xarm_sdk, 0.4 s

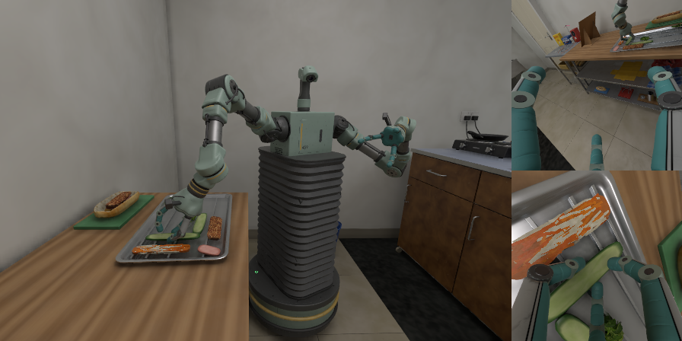R 320 -717 30, -22 -51 -83, -96 -3 28, 37, tips 0 -27 147, 22 13 146, -24 15 147. L 421 71 255, 24 -93 -27, -95 -28 12, 142, tips 0 82 147, 71 -41 147, -71 -41 147. Base. Camera 1025 -805 389, -85 46 -24, 47 88 1
right.set_servo_cartesian([320.0, -717.3, 30.1, 161.5, -29.1, -78.8])
right.set_gripper_position(223)
right.move_thumb(0.0, -26.6, 147.1)
right.move_index(22.1, 12.6, 146.5)
right.move_middle(-23.7, 14.8, 147.3)
left.set_servo_cartesian([420.5, 71.1, 255.2, 156.3, -72.8, -51.0])
left.set_gripper_position(850)
left.move_thumb(0.0, 82.0, 146.6)
left.move_index(71.1, -41.0, 146.5)
left.move_middle(-71.1, -41.0, 146.5)
base.move(0.0, 0.0, 0.0)

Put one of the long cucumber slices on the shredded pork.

right.set_servo_cartesian([320.6, -717.0, 47.9, 161.5, -29.1, -78.8])
right.set_gripper_position(102)
right.move_thumb(0.0, -20.6, 145.1)
right.move_index(17.1, 9.6, 144.5)
right.move_middle(-17.7, 9.3, 145.5)
left.set_servo_cartesian([420.5, 71.0, 255.3, 156.4, -72.9, -51.1])
base.move(0.0, -0.1, 0.0)
